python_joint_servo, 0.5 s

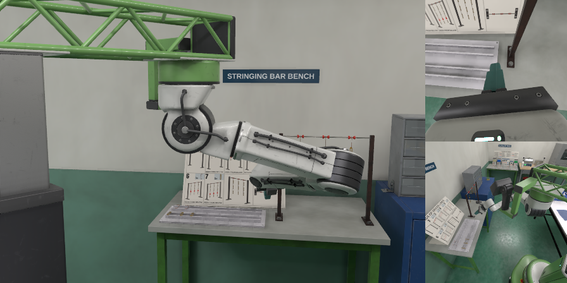R joints 49 75 -113 124 29 -46 -134, 849 174 932, 52 51 -69, 75 -65 9, 0. Torso joints 428. Base. Camera -325 -743 1337, 69 71 -14, 71 -70 0
arm.servo_j([0.858, 1.313, -1.966, 2.157, 0.503, -0.795, -2.339])
arm.gripper.move(0.000)
torso.move(0.428)
base.move(0.000, 0.000, 0.000)

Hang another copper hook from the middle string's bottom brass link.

arm.servo_j([0.456, 1.512, -1.910, 2.144, 0.943, -1.080, -2.251])
